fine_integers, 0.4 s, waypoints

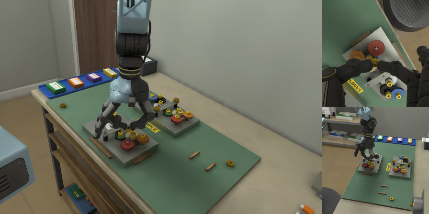R 518 -25 116, -7 -7 -100, -67 74 0, 7, tips 0 -17 158, 30 95 177, 0 13 160, -30 95 176. Camera 47 -420 596, 72 44 -54, 57 -82 10
51776,-2483,11649,10933,-28504,597,720,0,-1713,15814,3034,9530,17650,0,1336,15985,-3034,9548,17644

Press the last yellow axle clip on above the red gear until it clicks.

49970,-3748,9049,10874,-28354,530,0,0,-1183,15526,3034,9598,17602,0,504,15552,-3034,9552,17608
